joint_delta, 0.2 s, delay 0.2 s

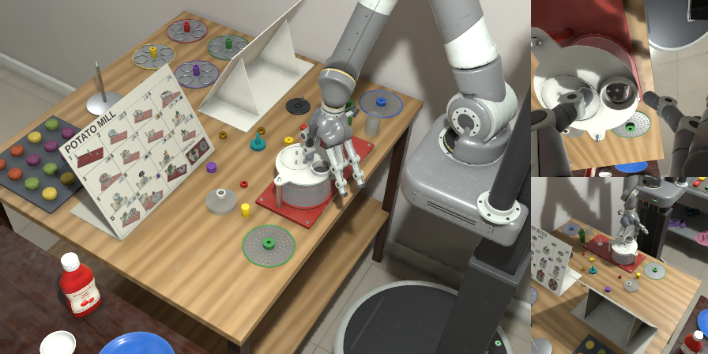R joints 12 25 20 141 -14 16 -150, 404 69 137, 4 11 -99, -95 32 0, 70, tips 0 -49 175, 30 118 163, 0 43 178, -30 116 164. Torso joints 894. Camera -149 1188 1373, 38 -58 -72, -84 -55 0

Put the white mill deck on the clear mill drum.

R527473528500505535479498t500503501i500506494m500501500r500509493
